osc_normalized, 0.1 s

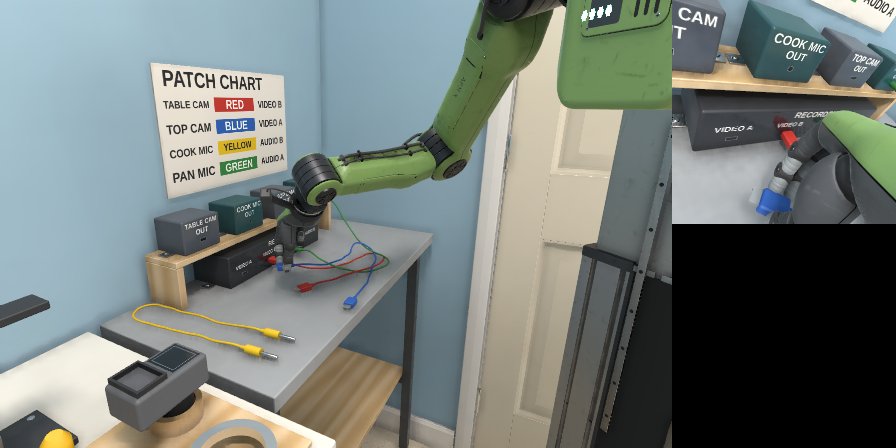R 339 -461 868, 14 -5 -99, -8 -100 3, 15, tips 15 30 124, 24 60 125, 7 62 125, -10 42 56. Base. Camera 506 273 1174, -34 -89 -29, -93 36 -1

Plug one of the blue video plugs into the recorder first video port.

[0.017, -0.028, -0.016, 0.006, -0.004, -0.105, 1.00, 0.000, 0.000, 0.000, 0.000, 0.000, 0.000, 0.000, 0.000, 0.000, 0.000, 0.000, 0.000, 0.000, 0.000, 0.000]
